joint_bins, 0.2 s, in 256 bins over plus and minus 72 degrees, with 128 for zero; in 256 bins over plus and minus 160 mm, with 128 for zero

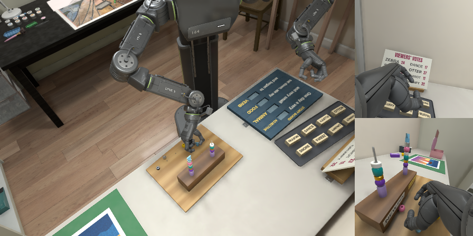R joints 82 40 -120 107 24 -75 165, 553 -193 46, 45 26 -85, 50 -87 0, 16, tips 14 20 90, 14 59 92, 6 37 62, -8 33 55, -18 33 50. L joints 62 79 -78 134 9 -54 146, 521 251 236, 62 -55 -56, -71 -70 -9, 12, tips 14 -22 90, 14 -57 92, 5 -36 62, -8 -34 56, -18 -33 50. Torso joints 718. Base. Camera 1081 -286 906, -64 5 -77, 23 97 -13

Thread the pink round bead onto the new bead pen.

127 128 128 127 128 129 128 50 128 128 128 128 128 128 128 128 128 128 128 128 128 128 128 128 128 128 128 128 128 128 38 128 128 128 128 128 128 128 128 128 128 128 128 128 128 128 128 128 128 128
